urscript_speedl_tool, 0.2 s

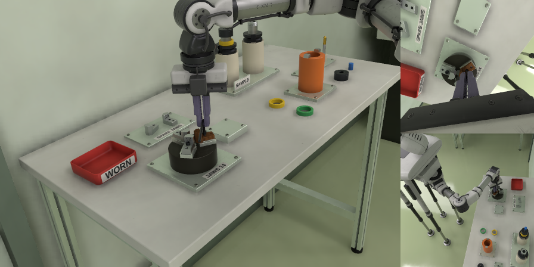R -24 395 782, 0 100 0, 100 0 -9, 4. Base. Camera 503, -4 48 88, 100 8 0

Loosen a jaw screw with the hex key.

speedl(in_tool([-0.002, 0.001, -0.001, 0.00, 0.00, -2.01]), a=5)
rq_move(255)
set_base([0.000, 0.000, 0.00])
